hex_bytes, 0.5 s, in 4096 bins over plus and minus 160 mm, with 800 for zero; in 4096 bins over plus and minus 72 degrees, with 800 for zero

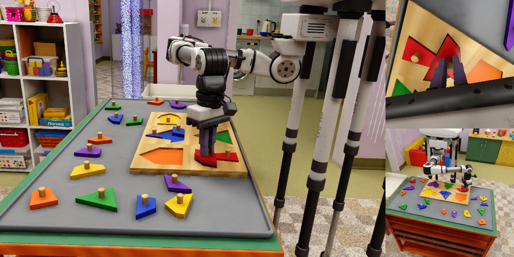R 51 329 757, 0 100 0, -73 0 -68, 13. Base. Camera 388, 1 34 94, 100 -4 0

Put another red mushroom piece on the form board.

81580B88C8008007F9FFF800800800
